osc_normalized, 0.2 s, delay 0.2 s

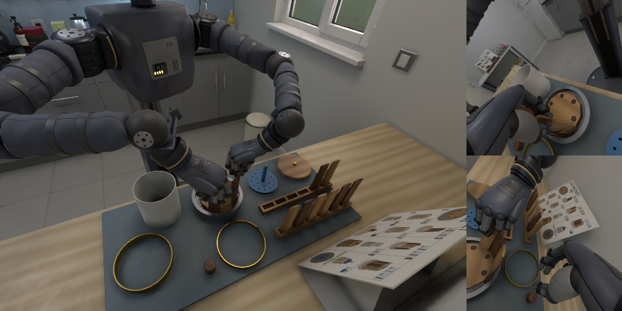R 551 -181 1102, 0 0 -100, 77 64 0, 18, tips 15 31 125, 24 63 126, 7 63 125, -10 40 66, -21 39 60. L 502 -22 1037, 0 -10 -99, 75 65 -7, 3, tips 13 -38 124, 24 -55 125, 6 -56 126, -10 -43 56, -22 -42 51. Base. Camera 802 -388 1530, -50 55 -67, 72 70 5

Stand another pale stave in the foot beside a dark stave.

[0.000, 0.000, 0.000, 0.000, 0.000, 0.000, 0.63, 0.000, 0.000, 0.000, 0.000, 0.000, 0.000, 0.000, 0.000, 0.000, 0.000, 0.000, 0.000, 0.000, 0.000, 0.000, 0.001, 0.001, -0.002, 0.000, 0.000, 0.000, 1.00, 0.000, 0.000, 0.000, 0.000, 0.000, 0.000, 0.000, 0.000, 0.000, 0.000, 0.000, 0.000, 0.000, 0.000, 0.000, 0.000, 0.000, 0.000]
